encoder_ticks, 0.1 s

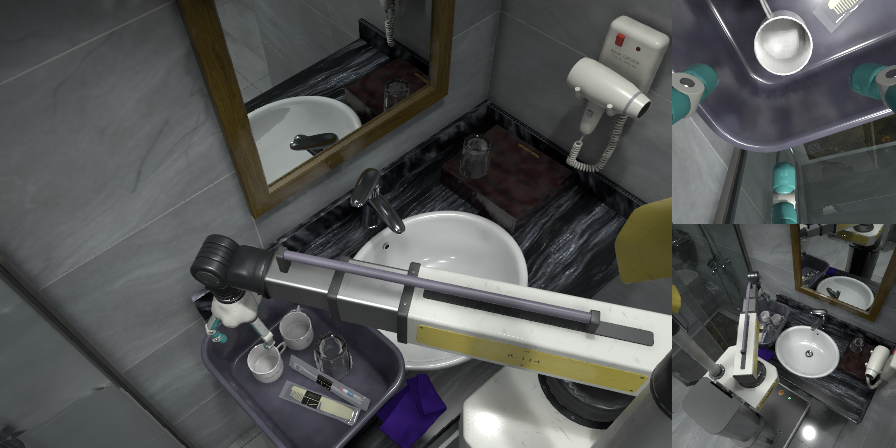R joints -35 90 90 0 -90 -97, 556 358 215, 0 0 -100, -66 75 1, 91, tips 0 -54 147, 46 27 147, -46 27 147. Torso joints 814. Camera -29 465 1256, 52 -31 -80, -61 -78 -9
1649,90,90,2052,1023,949,91,0,-54,147,46,27,147,-46,27,147,814

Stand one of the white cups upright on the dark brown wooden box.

1649,90,90,2052,1023,949,91,0,-54,147,46,27,147,-47,27,147,787
